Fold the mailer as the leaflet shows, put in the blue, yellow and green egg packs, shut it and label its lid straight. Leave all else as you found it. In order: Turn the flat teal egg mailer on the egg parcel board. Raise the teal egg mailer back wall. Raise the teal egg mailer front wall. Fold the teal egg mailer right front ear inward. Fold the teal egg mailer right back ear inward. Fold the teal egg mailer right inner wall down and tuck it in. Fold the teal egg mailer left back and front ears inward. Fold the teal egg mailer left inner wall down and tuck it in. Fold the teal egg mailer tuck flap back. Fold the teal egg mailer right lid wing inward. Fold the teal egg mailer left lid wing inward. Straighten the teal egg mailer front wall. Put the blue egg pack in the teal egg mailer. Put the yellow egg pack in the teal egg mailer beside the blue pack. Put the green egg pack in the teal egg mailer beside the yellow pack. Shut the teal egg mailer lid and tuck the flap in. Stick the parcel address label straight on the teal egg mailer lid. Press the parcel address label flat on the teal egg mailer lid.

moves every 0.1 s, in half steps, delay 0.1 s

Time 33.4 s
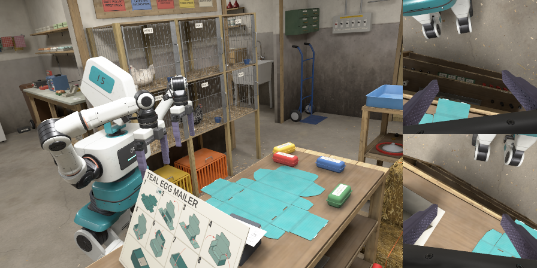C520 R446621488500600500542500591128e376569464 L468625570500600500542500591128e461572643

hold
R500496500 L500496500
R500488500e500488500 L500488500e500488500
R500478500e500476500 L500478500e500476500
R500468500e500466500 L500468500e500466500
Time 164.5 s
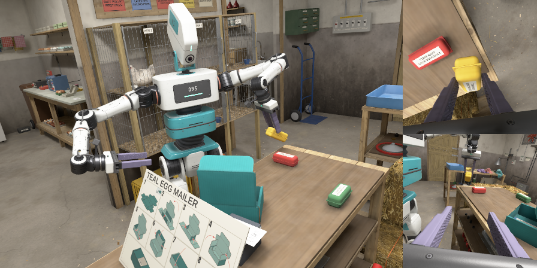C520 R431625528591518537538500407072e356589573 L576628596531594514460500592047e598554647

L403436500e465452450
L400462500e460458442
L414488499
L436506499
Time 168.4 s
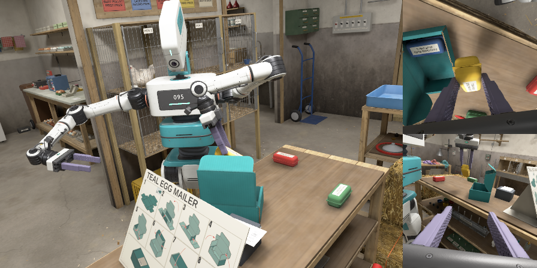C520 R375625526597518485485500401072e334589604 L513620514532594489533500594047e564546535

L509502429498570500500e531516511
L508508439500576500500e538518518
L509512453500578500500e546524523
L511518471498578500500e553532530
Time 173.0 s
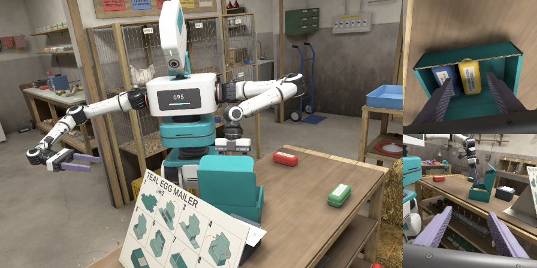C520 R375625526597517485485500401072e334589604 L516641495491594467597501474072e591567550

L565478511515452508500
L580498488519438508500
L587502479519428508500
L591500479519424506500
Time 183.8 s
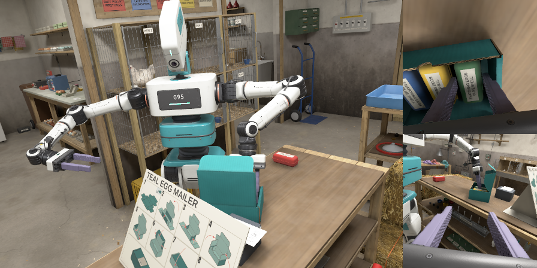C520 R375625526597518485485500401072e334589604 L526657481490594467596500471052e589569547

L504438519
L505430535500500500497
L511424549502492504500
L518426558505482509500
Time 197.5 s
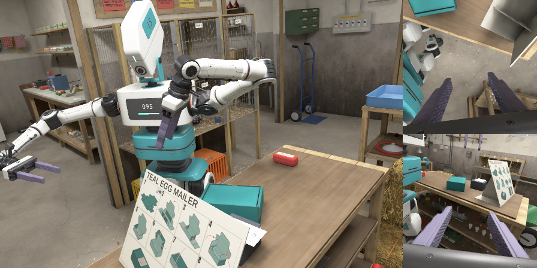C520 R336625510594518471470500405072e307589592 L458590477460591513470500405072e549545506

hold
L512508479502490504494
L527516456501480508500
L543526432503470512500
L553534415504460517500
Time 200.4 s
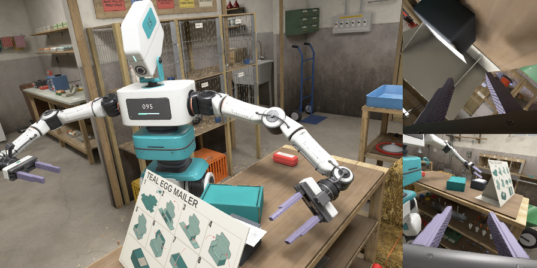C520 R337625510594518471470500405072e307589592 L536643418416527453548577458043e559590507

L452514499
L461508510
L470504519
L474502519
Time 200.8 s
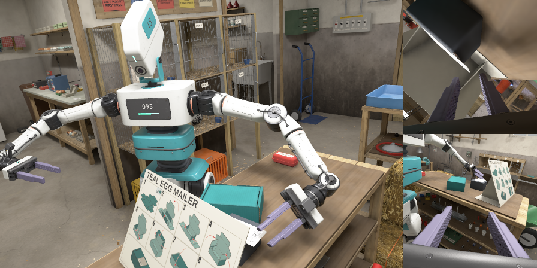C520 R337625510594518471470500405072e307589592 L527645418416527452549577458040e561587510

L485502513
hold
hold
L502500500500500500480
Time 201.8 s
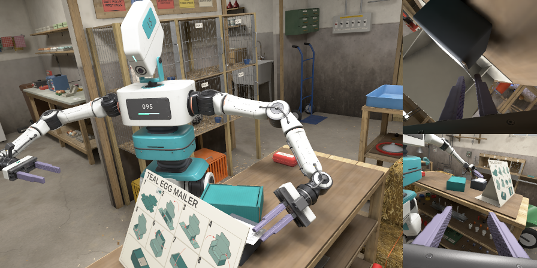C520 R337625510594518471470500405072e307589592 L524646421416527452549577458020e564586513

L500500500500500500488
L500500500
L500500500500500500497
hold
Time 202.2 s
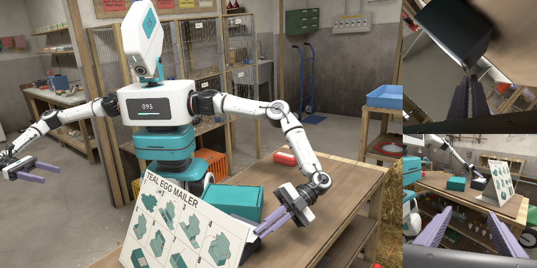C520 R337625510594518471470500405072e307589592 L523645421416526453548577458004e564585513

L504512498
hold
hold
hold
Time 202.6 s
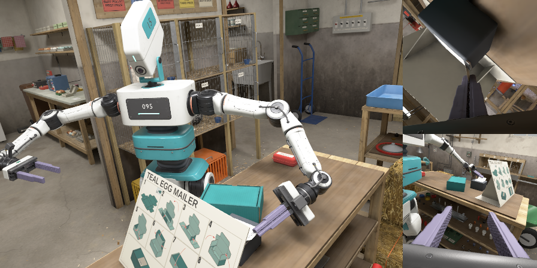C520 R336625510594517471470500405072e307589592 L523644421415525453547578458002e564586513

hold
hold
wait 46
L502500500
L500486502
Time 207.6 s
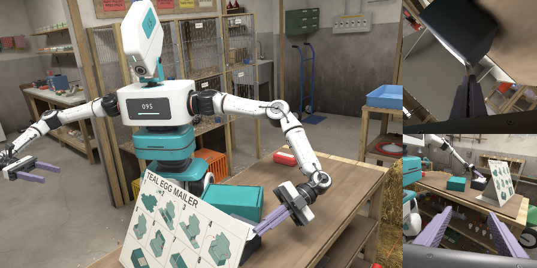C520 R336625510594518471470500405072e307589592 L523644421416526453547577458001e564585514

L500468502
L502454500
L504450498
L502448498
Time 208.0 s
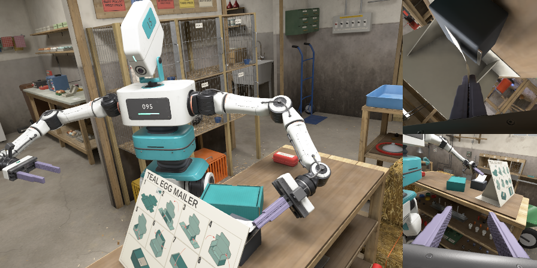C520 R337625510594518471470500405072e307589592 L523635421416527452549577458000e568582519

L505440494
L502434496
L483440508500496500500
L459452524500490500500
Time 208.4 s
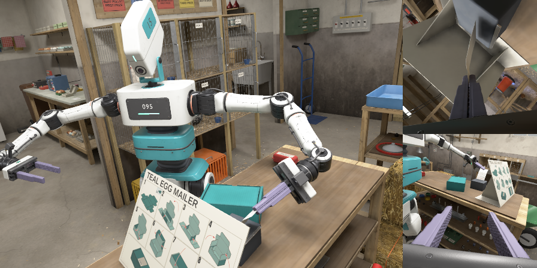C520 R337625510594518471470500405072e307589592 L522622421417527451549577459000e571580525

L435466542500484500500
L418480552500480500500
L412486555500480502500e514510576
L412488555500480502500e510504559
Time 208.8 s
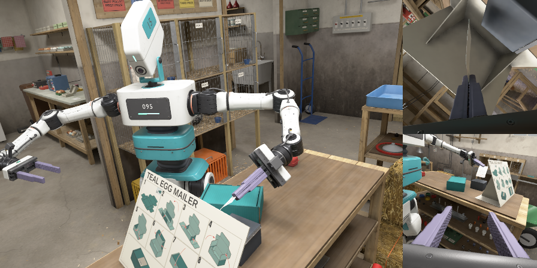C520 R337625510594518471470500405072e307589592 L508617430424528441555576466000e575581539

L427488547498484500500
L446492537500488500500
L468496521
hold
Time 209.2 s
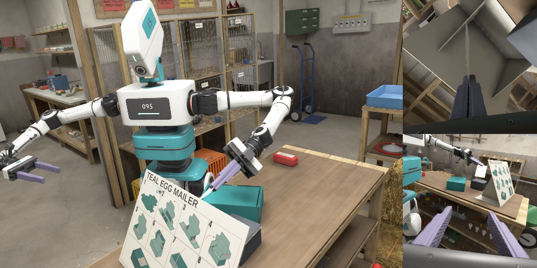C520 R336625510594518471470500405072e307589592 L494615440432527432558576472000e577579549

hold
hold
B499500505
B495500515
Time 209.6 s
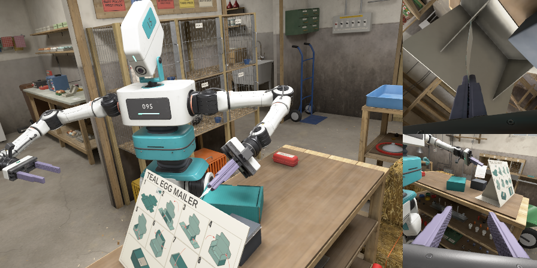C520 R337625510594518471470500405072e307589592 L494615440431527433558577472000e577579549

B491500527
R502498500 L504500502 B488500539
L504500502500498500500 B485499550
R502500498 B482499558
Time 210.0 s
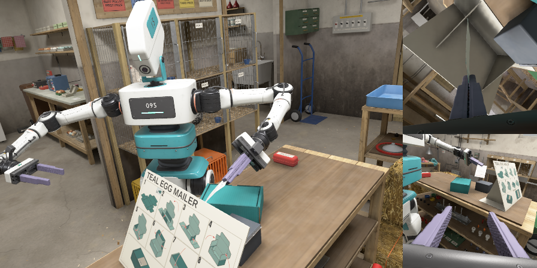C520 R348625502597518482482500402072e309589581 L512615451440527425561577479000e581579569

B480499565
L502498502 B478499571
B477498575
R500500500 B477498576
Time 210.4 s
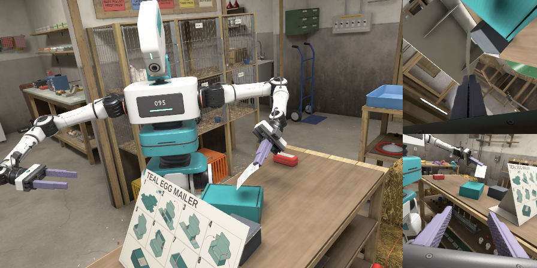C520 R370625493598518503503500400072e315589561 L542615478457527414564577493000e584579608

B478498574
R500500500500500500500 B479498571
B480499567
B482499560
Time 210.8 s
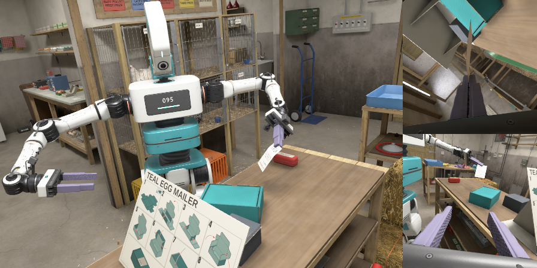C520 R391625488596518522523500403072e323589546 L562615507475527407564577505000e579579639

B484499551
R498502498 L498500498 B487500540
B491500529
L500502496 B495500517
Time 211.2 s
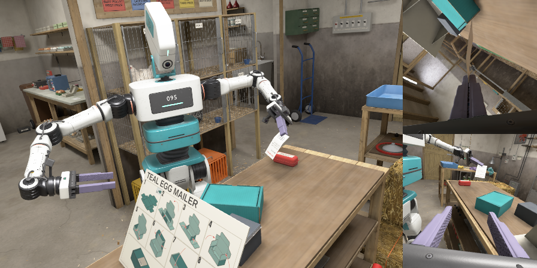C520 R407625488592518536537500407072e332589534 L574614532489527404563577514000e571579666

R498500500 L499502494
hold
R498500500
hold
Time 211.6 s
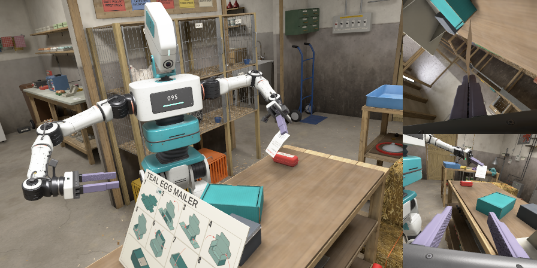C520 R409625488591518538538500408072e334589532 L575615534491527404562577516000e569579671

hold
R516498504505502507460 L487500489
R533498507511506515460 L475502473
R551496511518510524460 L462504460
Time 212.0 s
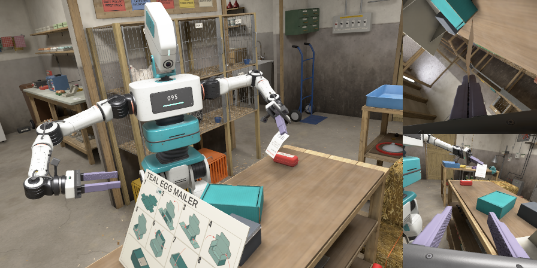C520 R412625488591521537536506407072e333588533 L572615531491527404562577516000e571578668

R565496513521512530500 L453506451
R567496513521512532500 L451506451
R561496510521512530500 L454504457
R559496510521514528500 L458504460
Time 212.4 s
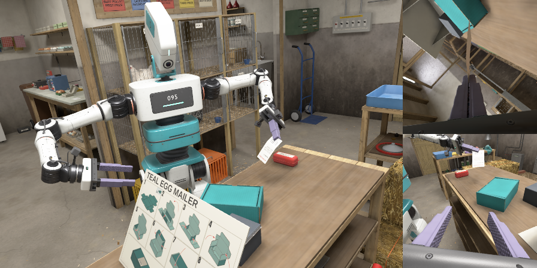C520 R426624491587536533524528407069e332585533 L562616521490527404562577515000e576576657

R571496509525520535460 L449504453
R588498509532528543460 L435506443500498500500
R594500506535534550468 L428508440500494500500
R592504501535538552500e554474445 L428508440500488500500
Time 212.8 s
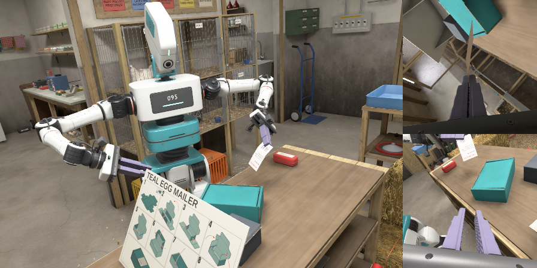C520 R442623493580552529499549413009e335584529 L550617511492527404562577517000e579583648

R585504497531542549500e564464442 L432508441500478500500
R577506492529546547500e574458443 L435508443500468500500e485588368
R570510485526550545500 L445508452500458500500
R560512480522550542500 L450506459500450498500
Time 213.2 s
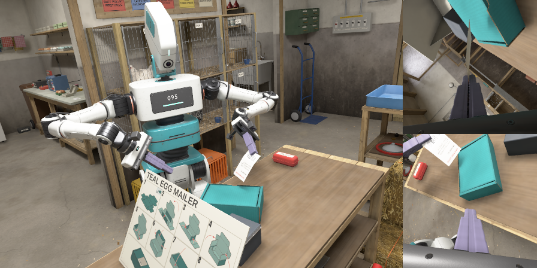C520 R460625491564574521454559433000e350577517 L535619499510527404558577528000e579601624

R555512477518550540500 L453508467500446500500
R549512475516550538500 L451508473500444500500e381566343
R551514469513544531500 L446508480500444500500e368542356
R565520456508536525500 L443506488500448500500e363524381
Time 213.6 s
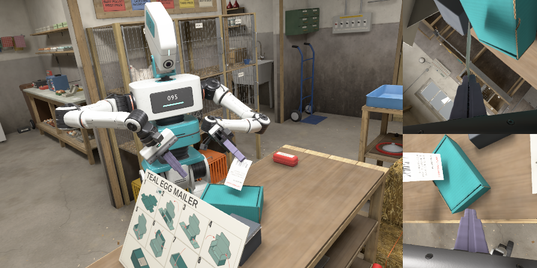C520 R474628485544589511416545468000e375566507 L523620491551527418540577550000e551622582

R574524445504526517500 L446506493500454500500e368514410
R571528439503516510500 L452502497500460500500e371526447
R558528442 L458502500500468500500e371544481
R543522454 L468504501500476500500e394538499
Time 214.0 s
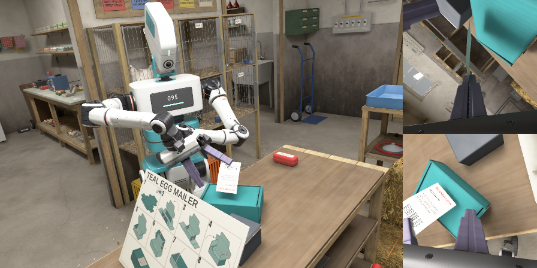C520 R489633472536593509409537481000e399567504 L512621490574527438522577560000e523628569

R525516468 L480504500500484500500e432520501
R512508483 Le470508501
L498500500
hold
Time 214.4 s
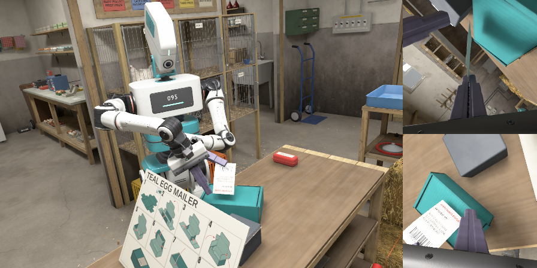C520 R492636468536593508409537481000e405570505 L510622490578527444518577562000e513630570

hold
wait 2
R500500498
hold
hold
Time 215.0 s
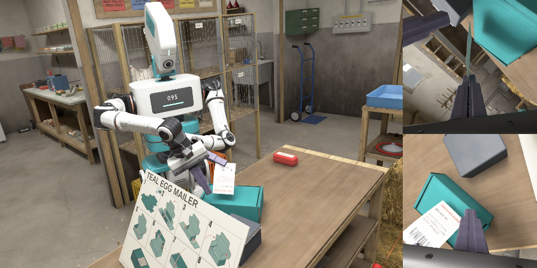C520 R492635468537593508409538481000e405570505 L510622490578527443518577561000e513631570

L498516496e489510509
L497532494e478522518
L494534495e478524520
L498528500500500500500e486520517
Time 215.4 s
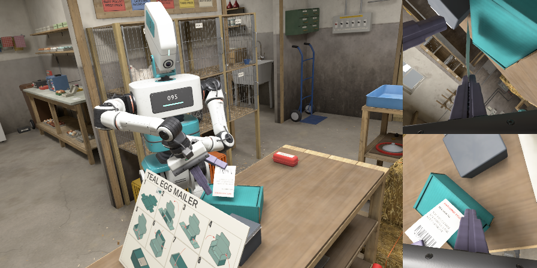C520 R492636468537593508409538481000e405570505 L509626489578527444518577562000e510634573

L501524506e492518519
L503522512e496520522
L504520517e498520524
R502502500 L504520517e498520524
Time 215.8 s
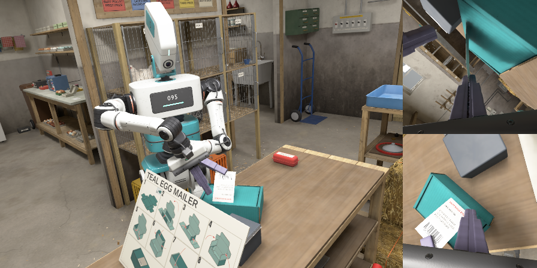C520 R492636468537593508409538481000e405570505 L509631491578527444518577562000e509638578

R513508507 L505522515e496518524
R528514517 L505524513e494518523
R536516522 L503524510e492516523
R538518524 L501524508e492516521
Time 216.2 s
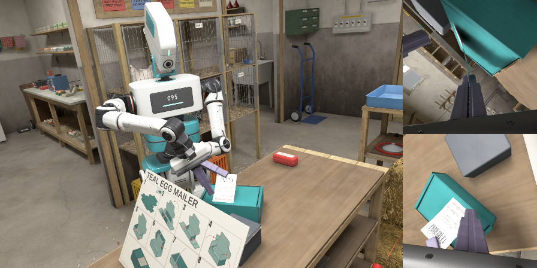C520 R496638470537593508409538481000e409571505 L510636494578527444518577562000e508642583

R538520522 L501526508e492514521
R536524520 L503526506e492514521
R528530517 L504524504
R519534512500502500500 L500522504
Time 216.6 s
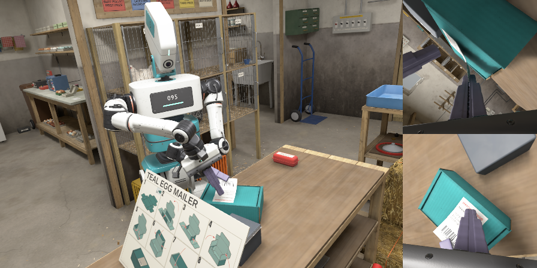C520 R504643475537593508409537481000e415574507 L511642496578527444518577562000e507645587

R509534507 L500514502
R504532504 L500504500500500500511
R502520502 L500500500
hold
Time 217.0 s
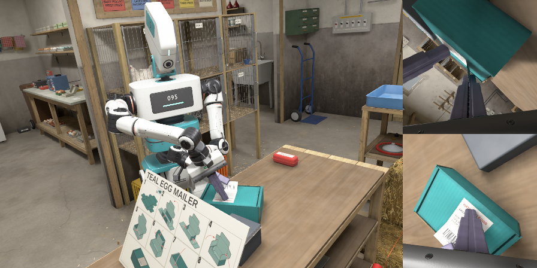C520 R506648476537593508409538482000e416576507 L511644496578527443518577562000e507646588

hold
hold
hold
hold
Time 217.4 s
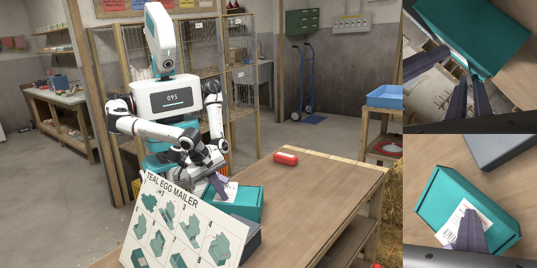C520 R506648476537593507409538481000e416576507 L511644496578527443518577561011e507646588

L504498502
L505496509e493508513
L508496523e489516529
L510496535e488520541
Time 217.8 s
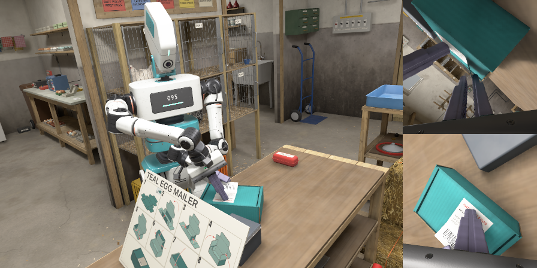C520 R506648476537593507409538481000e416576507 L511643499578527443518577562011e505648591

L514496540e491520545
L512498535e498516536
L508498521
hold
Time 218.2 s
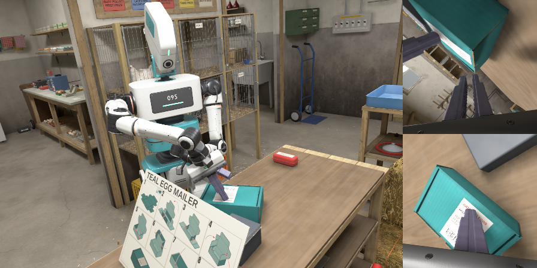C520 R506648476537593507409538481000e416576507 L514642506578527443518577561011e505651599

hold
L500502498
hold
hold
hold
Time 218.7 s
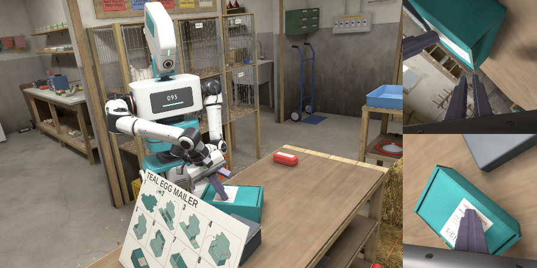C520 R506648476537593507409538481000e416576507 L514642506578527443518577561011e505651599

L502502496
hold
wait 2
R502498500 L505494507500500500540e493504511
R503488506 L512486517500500500540e496506518
